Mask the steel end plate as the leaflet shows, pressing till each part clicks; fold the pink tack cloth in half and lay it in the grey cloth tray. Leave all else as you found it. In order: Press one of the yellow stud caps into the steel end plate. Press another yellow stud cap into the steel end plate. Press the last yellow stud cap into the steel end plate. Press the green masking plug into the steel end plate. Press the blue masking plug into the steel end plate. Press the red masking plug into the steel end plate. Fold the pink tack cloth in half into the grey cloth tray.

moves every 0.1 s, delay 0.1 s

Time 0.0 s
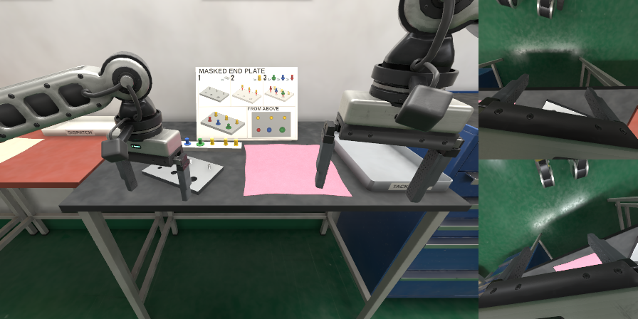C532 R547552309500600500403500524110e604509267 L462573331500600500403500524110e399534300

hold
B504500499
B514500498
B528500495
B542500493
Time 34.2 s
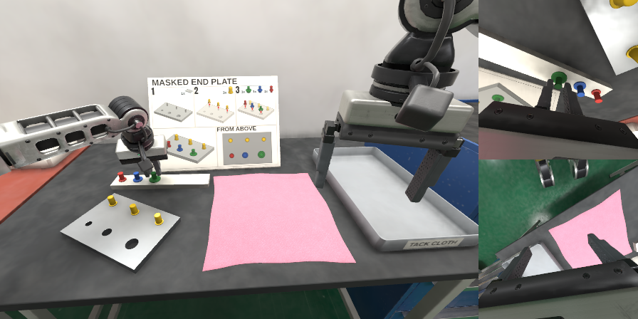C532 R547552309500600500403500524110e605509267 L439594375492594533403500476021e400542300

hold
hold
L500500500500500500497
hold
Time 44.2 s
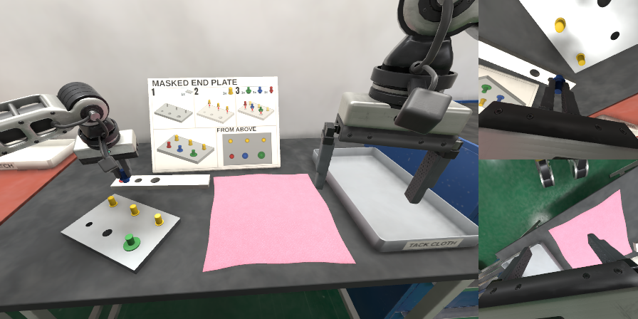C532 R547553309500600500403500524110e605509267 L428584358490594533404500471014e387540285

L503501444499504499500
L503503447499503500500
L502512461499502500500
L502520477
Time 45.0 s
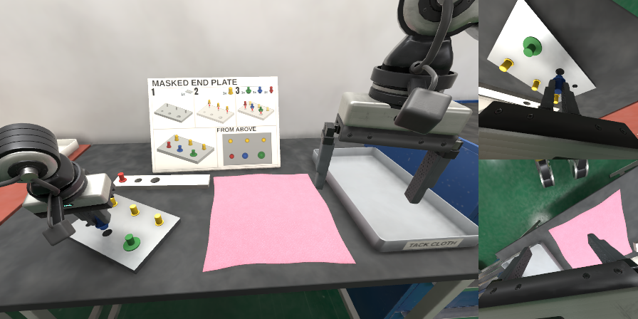C532 R547553309500600500403500524110e605509267 L429590328492594533403500478014e377539264

L500506500
L500513500
L500514500
L500512500
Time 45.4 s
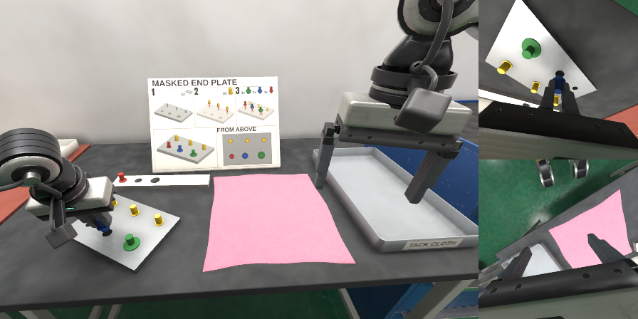C532 R547553309500600500403500524110e605509267 L429592328492594533403500478014e377539264

L500511500
L500511500
L500513500
L499514501
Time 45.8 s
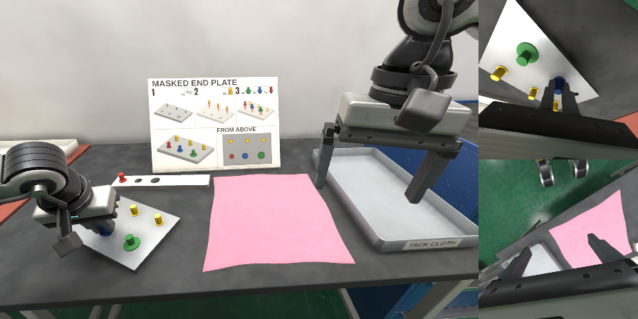C532 R547553309500600500403500524110e604509267 L429596328492594533403500478015e377539265

L499516501
L499516502
L499517502
L499516501
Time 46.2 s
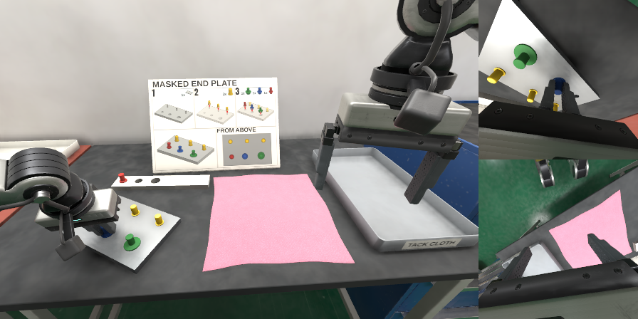C532 R547553309500600500403500524110e604509268 L429598329492594534403500477014e377539265

L500510500
L500505500
L500503500
hold
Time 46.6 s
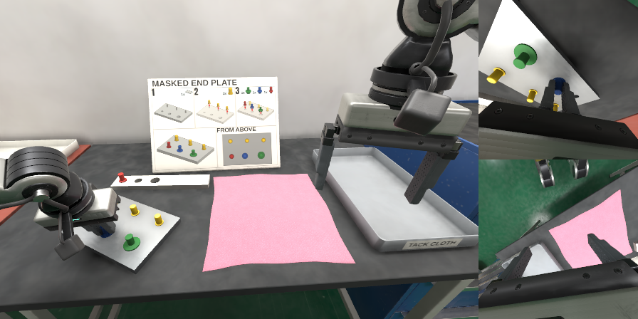C532 R547553309500600500403500524110e605509267 L429598328492594534403500477014e377539265

hold
hold
L500501500
L500499500
hold
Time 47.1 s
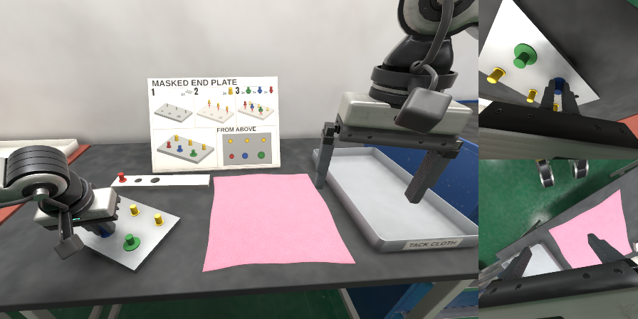C532 R547553309500600500403500524110e605509267 L429598328492594533403500478014e377539265

hold
L500499500500500500513
hold
hold
hold
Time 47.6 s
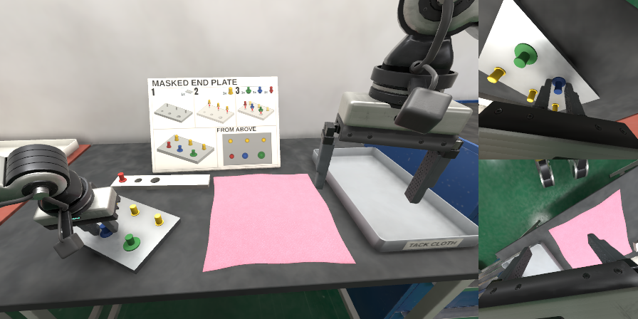C532 R547553309500600500403500524110e605509267 L429597328493594533403500478027e377539265

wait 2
L500485500
L499472503
L496472516
L492479531
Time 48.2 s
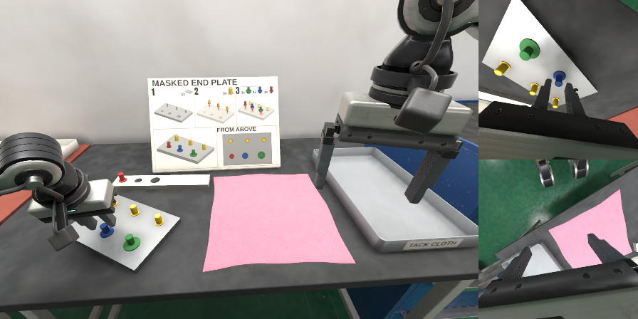C532 R547553309500600500403500524110e605509267 L429591329493594533403500477027e377539264

L488489543500499500500
L486496548
L485500550
L485500551
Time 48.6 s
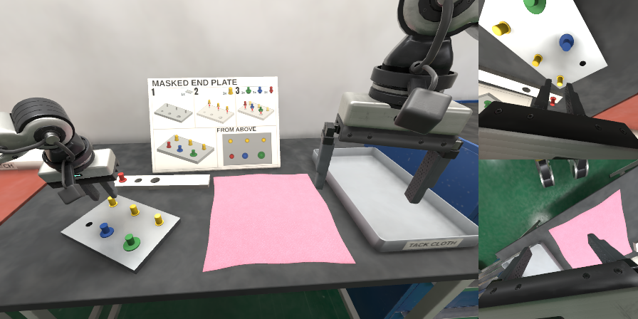C532 R547553309500600500403500524110e605509267 L424585345493594533403500477027e381540274

L485500551501499501500
L486501549
L489506541
L492510530e512499517
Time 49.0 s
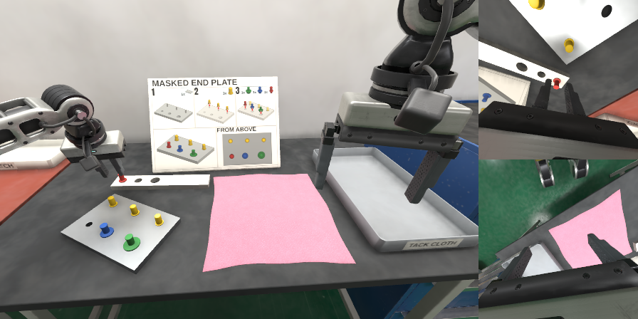C532 R547553309500600500403500524110e605509267 L418586367492594532403500476027e388542286

L495508515e506498508
L498502505e501500501
hold
hold
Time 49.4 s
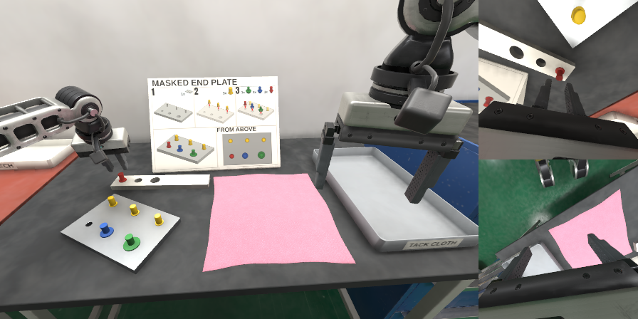C532 R547553309500600500403500524110e605509267 L416588375492594533403500476027e391542291

L499509501500500500497
L499517501
L500521501500500500497
L500518500501500500497
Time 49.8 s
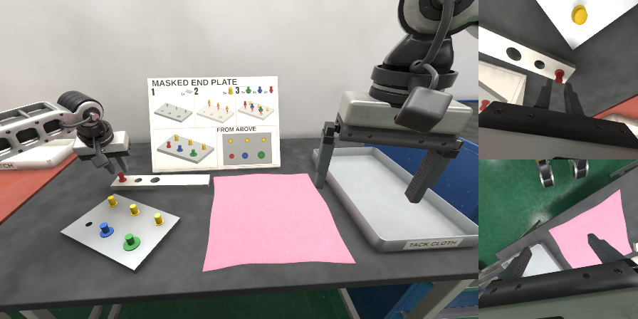C532 R547553309500600500403500524110e605509267 L415592375492594533403500476024e391543291

L500511500
hold
hold
L500500500500500500497
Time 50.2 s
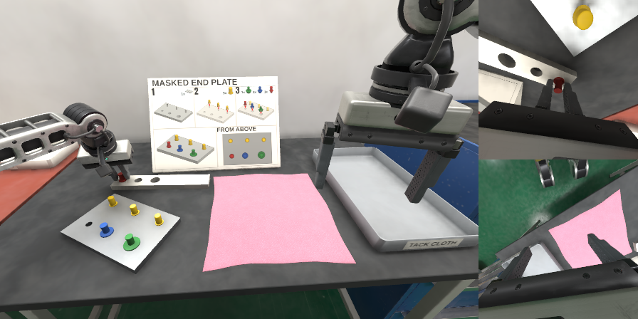C532 R547553309500600500403500524110e605509267 L416597375492594534403500476021e391544291

hold
L500500500500500500497
hold
L500500500500500500497
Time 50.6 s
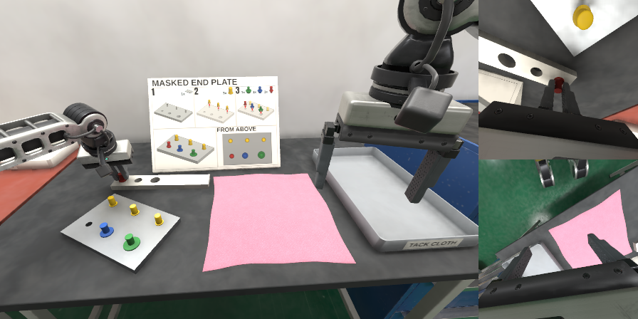C532 R547553309500600500403500524110e605509267 L416597375492594534403500476015e391544291

hold
hold
hold
L500487500
L500474498
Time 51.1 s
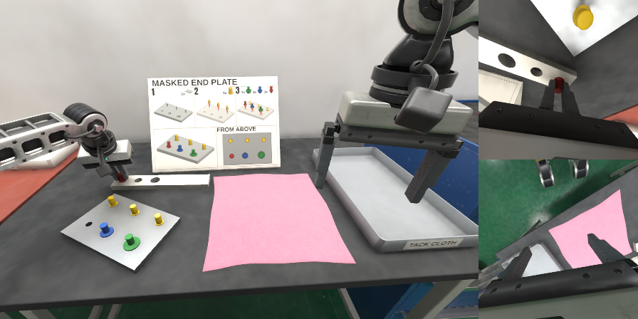C532 R547553309500600500403500524110e605509267 L416597375492594534403500476014e391544291

L500468488500499500500
L500472476499498500500
L499483464500497500500
L499495455500496500500
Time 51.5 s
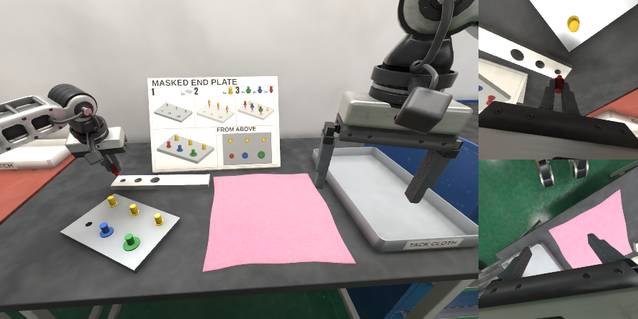C532 R547553309500600500403500524110e605509267 L416585370491594533403500475014e388541287

L499500450500496500500
L500501449499496500500
L500501449499496499500
L500503452499496499500
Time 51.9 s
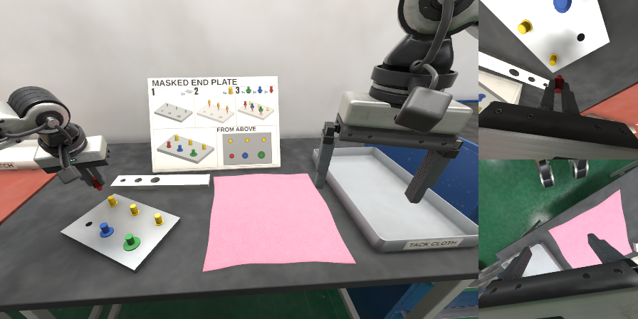C532 R547553309500600500403500524110e605509267 L415583350489594533405500469014e380540273

L500512465
L500520481499499500500
L500516493
hold
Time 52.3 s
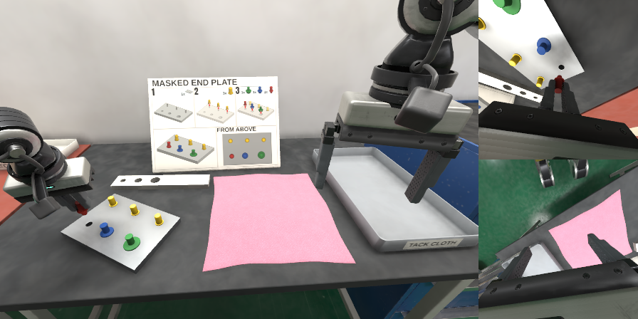C532 R547553309500600500403500524110e605509267 L415588335488594533406500466014e376538261

hold
hold
L500507500
L499514501
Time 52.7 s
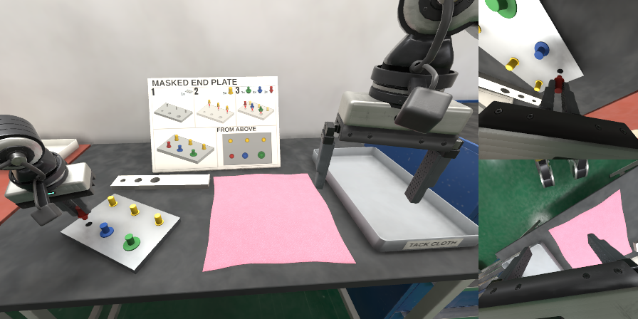C532 R547553309500600500403500524110e605509267 L415589334488594532406500465014e376538260

L499515500
L500512500
L500510500
L500511500
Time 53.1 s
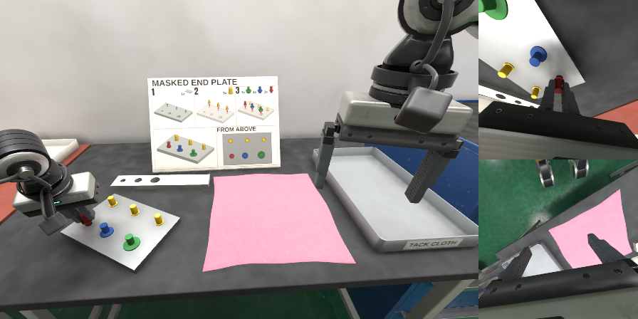C532 R547553309500600500403500524110e604509267 L415595334488594532406500465014e376538260

L500514500
L500514501
L499516502
L499516502
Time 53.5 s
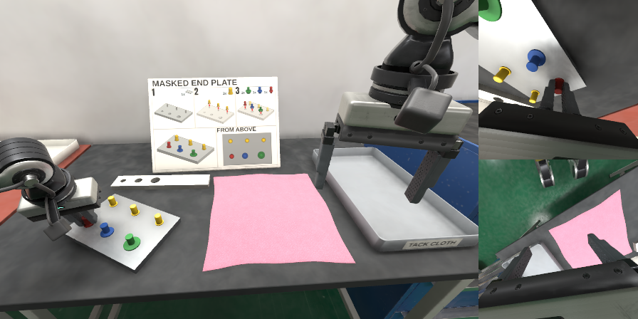C532 R547553309500600500403500524110e604509267 L415598335488594533406500465014e376538261

L499517502
L499515502
L500510501
L500504500
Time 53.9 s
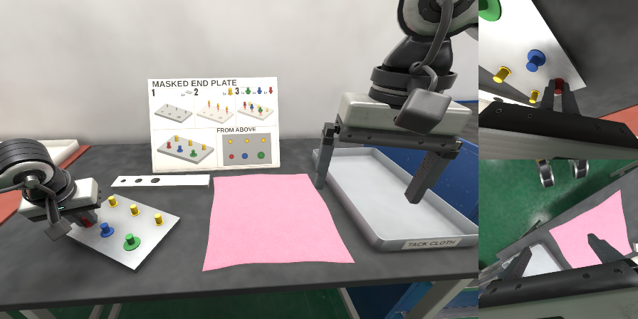C532 R547553309500600500403500524110e604509267 L415598335488594533406500465014e376538261

L500503500
hold
hold
hold
L500501500
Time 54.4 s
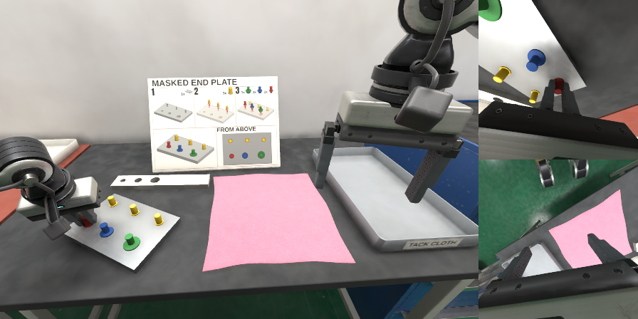C532 R547553309500600500403500524110e604509267 L415597335488594532406500465014e376538261

L500499500
hold
hold
L500499500500499500513
hold
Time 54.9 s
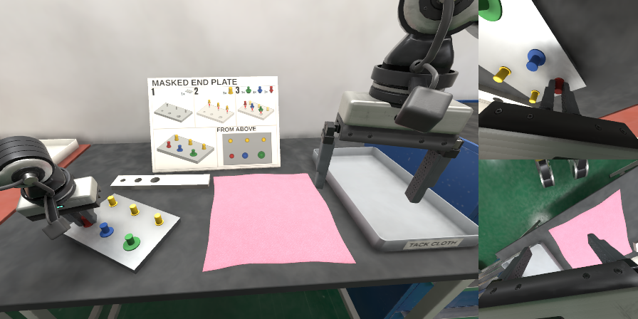C532 R547553309500600500403500524110e605509267 L415597334488594532406500465015e377538261

L500500500500500500500
L500500500
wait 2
R501506505500505500500 L500484500
R503513510500510500500 L502469500500499500500
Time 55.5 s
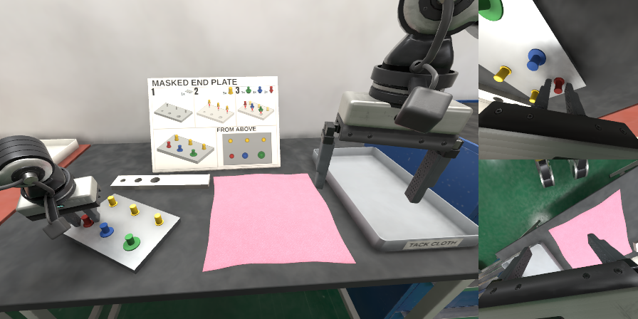C532 R547553309500600500403500524110e605509267 L415597334488594532406500465027e377538261

R504519515500513500500 L512469501499494499500
R504522519500516500460 L523478503497489499500
R505522520500517500460 L531489505496484498500
R505522519500517500460e499505504 L535497506495482498517e518504544
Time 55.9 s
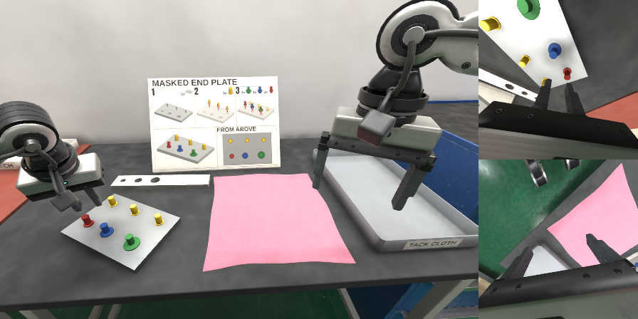C532 R548561316500600500410500545089e604511269 L422585335486595528411500455027e378539266

R505520519500517500470e495505507 L536500505495481497500
R505519520500517500500e494508509 L537500505496481497500
R504519520501517500500 L537502505496481497500
R505518519501517500500 L538501506497482496500
